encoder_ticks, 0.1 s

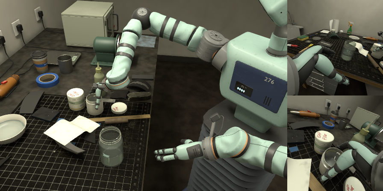R joints 95 86 -114 108 -152 96 -42, 469 -493 60, 40 -12 -91, -28 -96 0, 81, tips 13 -12 103, 18 90 104, 3 91 104. L joints 90 52 -90 121 34 -38 150, 445 -52 136, -11 -77 -62, -99 14 0, 81, tips 13 10 103, 18 -89 104, 4 -89 105. Torso joints 274. Camera 830 256 687, -53 -61 -59, -77 64 3
3130,3023,749,3281,319,3135,1566,81,13,-12,103,18,90,104,3,91,104,3078,2642,1022,3426,2435,1611,3755,81,13,10,103,18,-89,104,4,-89,105,274

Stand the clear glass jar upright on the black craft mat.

3134,3025,749,3282,321,3138,1562,81,13,-13,102,18,90,104,3,91,104,3078,2642,1022,3426,2435,1611,3755,80,13,11,103,18,-89,105,4,-89,105,274
